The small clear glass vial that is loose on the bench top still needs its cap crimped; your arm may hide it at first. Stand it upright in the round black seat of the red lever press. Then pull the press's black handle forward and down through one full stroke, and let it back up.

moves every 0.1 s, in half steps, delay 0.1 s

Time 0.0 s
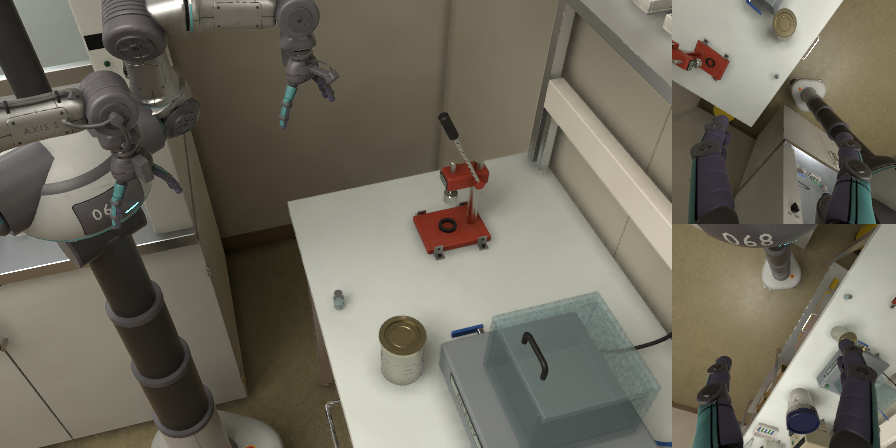C547 R423658413500600500571500571083t500450596i508549597m492549597e372614390 L478657462500600500430500429083t500550596i508451597m492451597e423611454

hold
R498500498 L509514505501500496500t500496500i500504500m500504500
R495500495 L523540511500498488500t500493500i500507500m500507500
R489500491 L538568517499496478500t500490500i500510500m500510500
R486498486 L548590522500494470500t500489500i500511500m500511500
R482498482 L550604521505488462500t500490500i500511500m500511500
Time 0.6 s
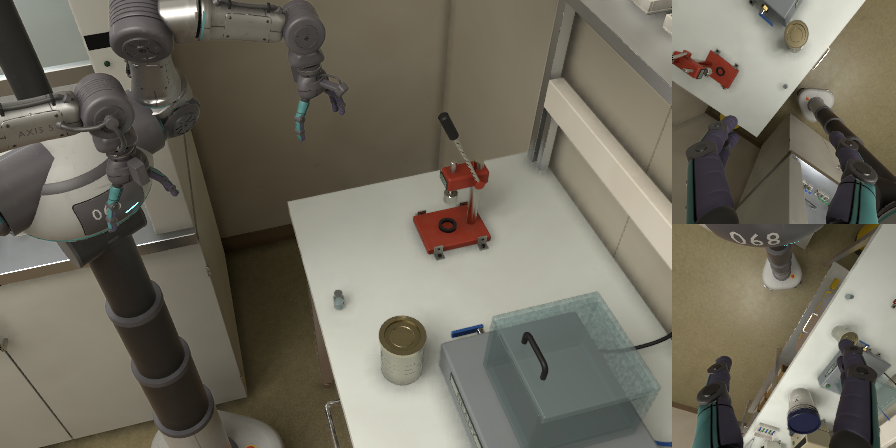C547 R421658411500600500570500571083t500450596i508549597m492549597e370614389 L486671466515599500432510427068t500540596i508460597m492460597e427612454

R478500479 L546612518510480457500t500492500i500504500m500504500
R475500477 L533610512512470455500i500504500m500504500
R475500475 L518602504512462455500t500502501i500503500m500503500
R477500477 L500588498509456459500t500491500i500512499m500512499
R480500481 L487572492507452463500t500503500i500501500m500501500
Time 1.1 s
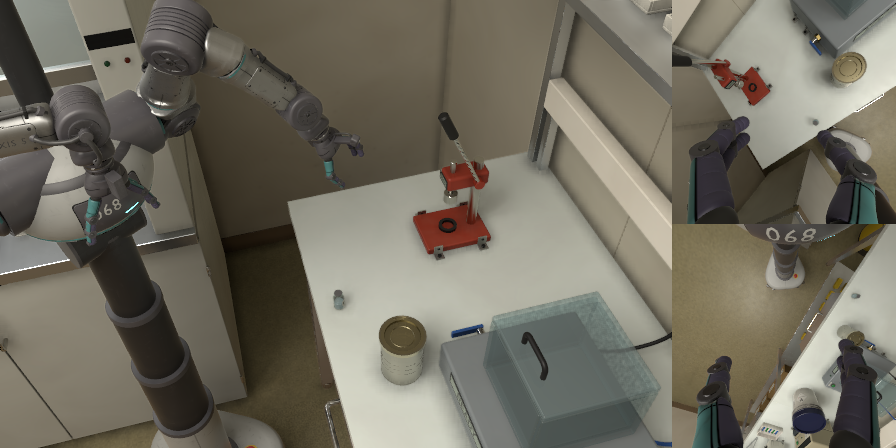C547 R415658405500600500570500571083t500450596i508549597m492549597e363615384 L493699468548586519466538414053t500534597i508469597m492469597e440617453

R486498486 L477560487501452464500t500499499i500499500m500499500
R489498491 L472550484495454461500t500502499
R493500493 L470542484489456460500
L466536485487456458500
L463530487485458458500e501554442
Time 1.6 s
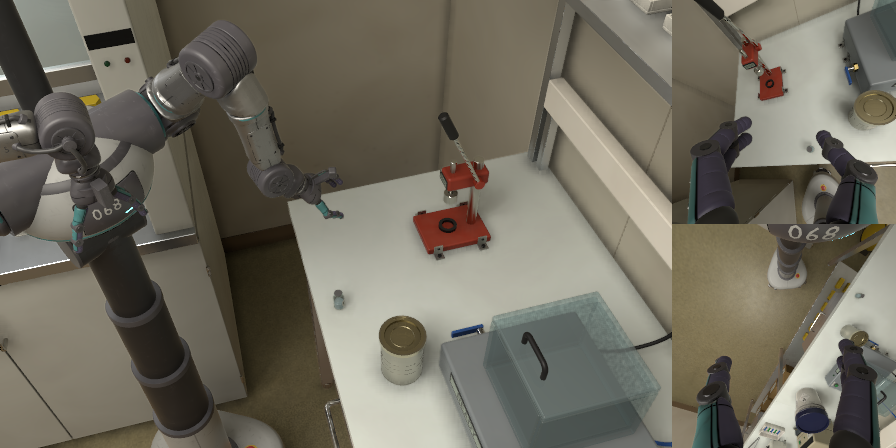C547 R412658402500600500570500571083t500450596i508549597m492549597e360615383 L485712465562568539519536408053t500532596i508468597m492468597e451628447

L459526487484460456500
L455522488484464456500
L453520492484466456500
L458516495485472462500e499546474
L468510496487480472500e504534486
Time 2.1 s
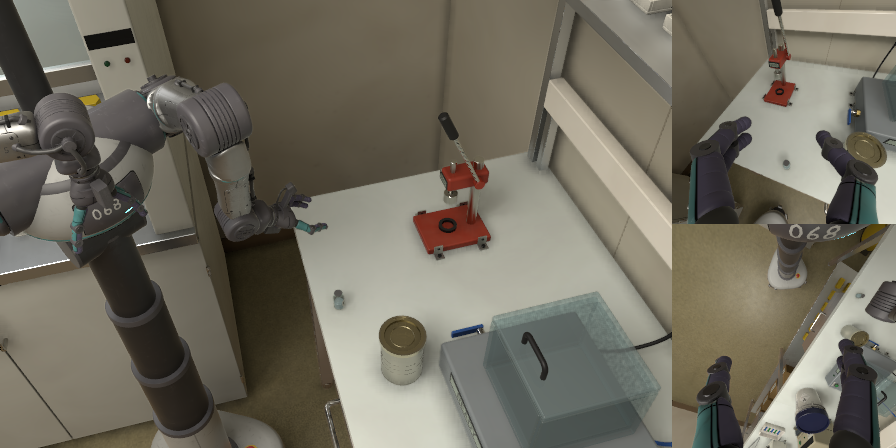C547 R412658402500600500570500571083t500450596i508549597m492549597e360615383 L474718462571547552556507417053t500532596i508468597m492468597e448642434

L480506497492488483500e501520490
L492502499
hold
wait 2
R500502502 L500502500
R500508500e500512498 L500508500e498508500
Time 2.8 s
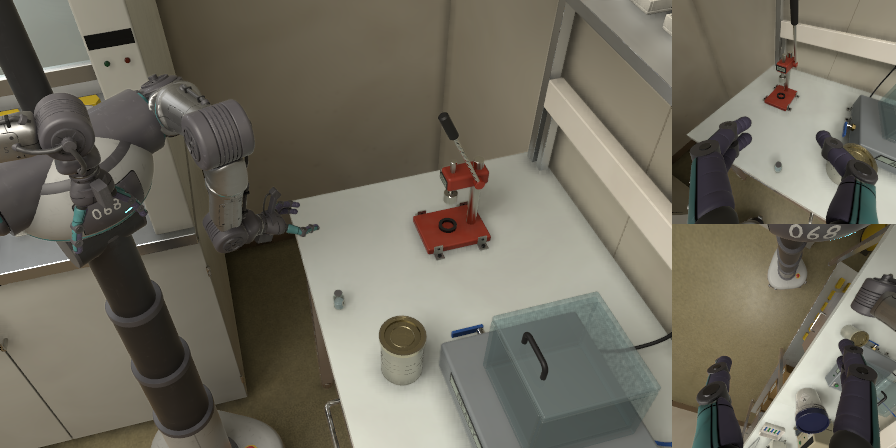C547 R412658402500600500570500571083t500450596i508549597m492549597e360615383 L471719462571544554561500420053t500532596i508468597m492468597e448645433

R500516500e500522498 L500516500e498518500
R500524500e500530500 L500526500e500526502
R500534500e500536500 L500534500e500534500
R500542502e500540500 L500542502e500542500
R498548502e500542498 L500548502e502550498
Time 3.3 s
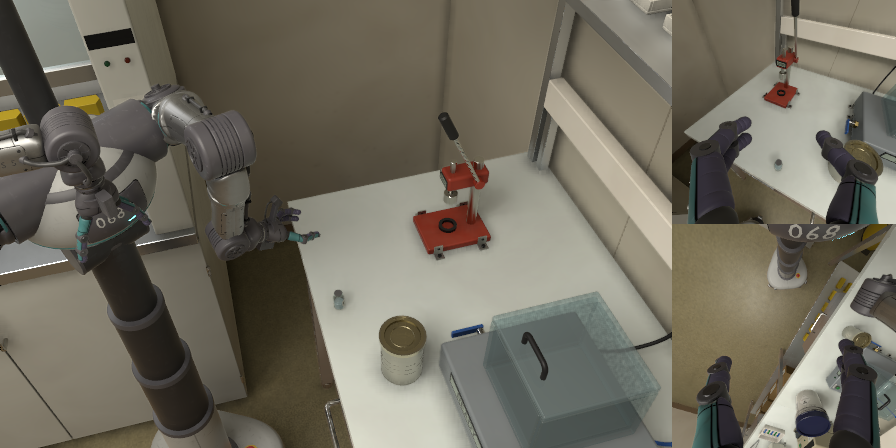C547 R412665402500600500570500571083t500450596i508549597m492549597e360623382 L471726462571544554561500420053t500532596i508468597m492468597e448653433

R498550500e500542498 L500550500e502552496
R500544500e500540500 L500544500e500544498
R500540500e500540500 L500538500e500540500
R500538500e500540500 L500538500e500540500
R500540500e500540500 L498542500e500542500
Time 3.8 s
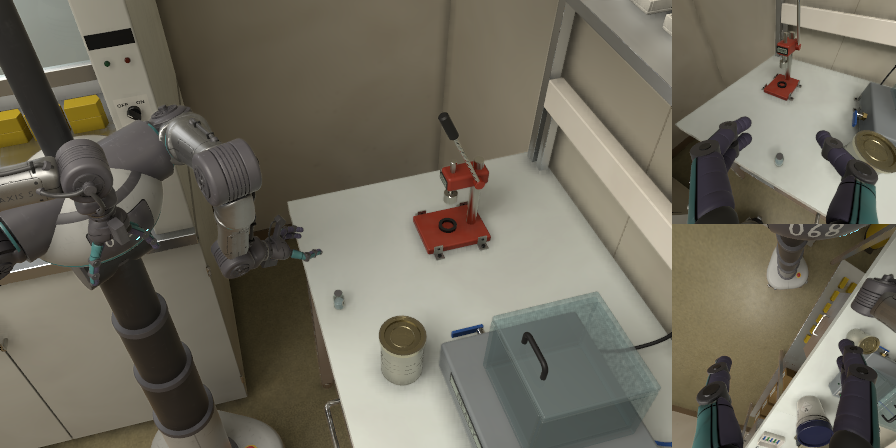C547 R412678402500600500570500571083t500450596i508549597m492549597e360634382 L471738462571544554561500420053t500532596i508468597m492468597e448665432

R500538502e500540500 L500540500e500540500
R500536502e500540500 L500536500e500538500
R500540500e500540500 L500538500e500540500
R500540500e500540500 L500540500e500540500
R500538500e500540500 L500538500e500540500
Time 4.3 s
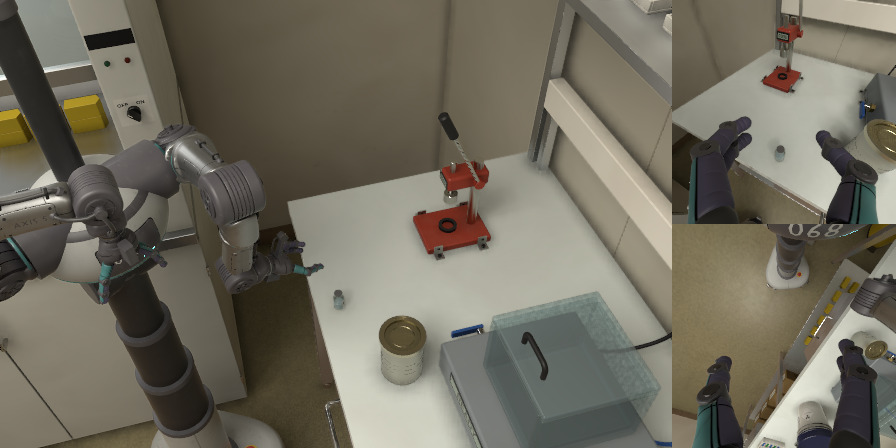C547 R412689402500600500570500571083t500450596i508549597m492549597e361645382 L471749462571544554561500420053t500532596i508468597m492468597e448677432

R500538500e500540500 L500538500e500538500
R498542500e500540500 L500540502e500542500
R498540502e500540500 L500540502e500542500
R500536502e500540500 L498538500e500538500
R500538500e500540500 L498540500e500540500
